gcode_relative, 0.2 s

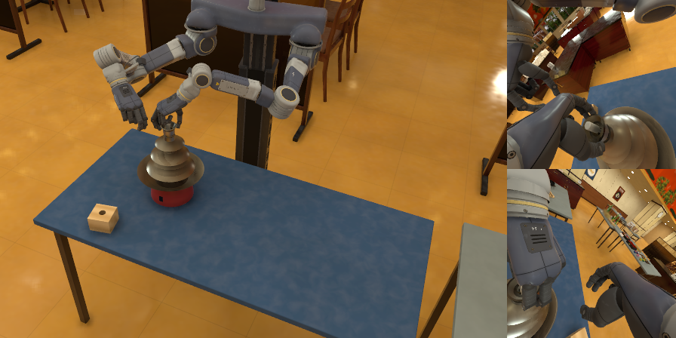R 589 -277 396, 4 12 -99, 67 73 11, 33, tips 15 23 124, 23 70 125, 6 71 125, -10 41 66, -22 39 60. L 487 -213 334, 2 -3 -100, -38 92 -3, 49, tips 15 -13 125, 24 -77 126, 6 -77 126, -10 -40 66, -21 -39 59. Base. Camera 1826 325 1338, -76 -12 -64, -21 98 6

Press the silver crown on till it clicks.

T1 G91 G1 X0.0 Y0.0 Z0.0 A0.0 B0.0 C0.0 S33.1
T2 G91 G1 X0.8 Y0.7 Z1.2 A0.0 B0.0 C0.0 S34.5
T2 M100 (thumb) 0.0 0.0 -0.9
T2 M100 (index) 0.1 -1.2 -0.9
T2 M100 (middle) 0.0 2.5 -0.8
